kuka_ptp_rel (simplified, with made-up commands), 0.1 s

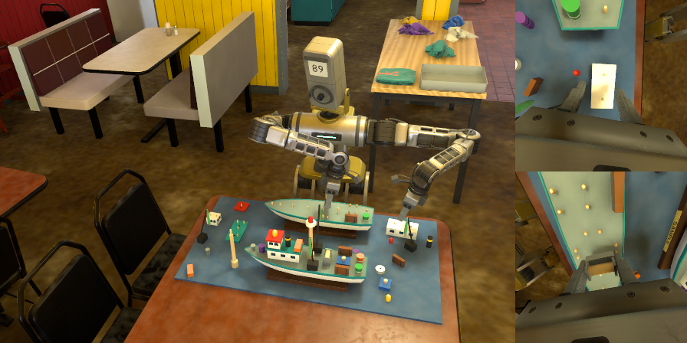R joints 115 0 -104 103 -67 83 1, 311 39 143, 2 -18 -98, 100 10 0, 47. L joints 126 93 -124 127 -75 87 -71, 292 315 111, -7 -28 -96, -96 27 0, 55. Torso joints 314. Base. Camera 1723 229 1212, -80 -26 -55, -27 96 -6

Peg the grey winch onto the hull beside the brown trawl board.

R: PTP_REL {A1 -0.68, A2 -2.20, A3 -0.47, A4 -1.77, A5 -0.05, A6 -0.52, A7 1.91}
R: GRIP(37.1)
L: PTP_REL {A1 -0.99, A2 2.00, A3 -0.40, A4 -0.49, A5 -0.72, A6 -1.20, A7 -0.17}
